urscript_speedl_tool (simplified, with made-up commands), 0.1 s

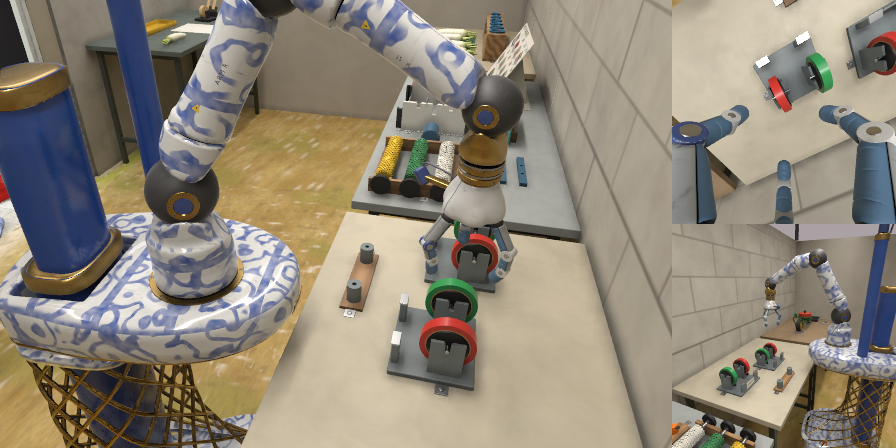R 201 463 624, 2 100 8, 95 -5 30, 89, tips 0 -53 147, 45 26 146, -45 26 147. Base. Camera 1505, 0 54 84, 100 -1 0

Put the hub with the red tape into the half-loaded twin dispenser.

halt
